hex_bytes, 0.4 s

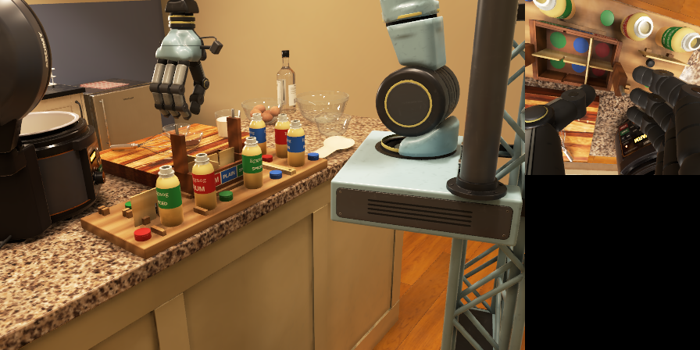R -193 223 1099, -5 100 -6, -50 -8 -86, 44, tips 0 -34 176, 30 33 178, 0 33 178, -30 32 178. Camera 470, -2 34 94, 100 5 0

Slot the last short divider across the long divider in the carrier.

99CC4F81683882D5CBB57800800800800800800800800800800800800
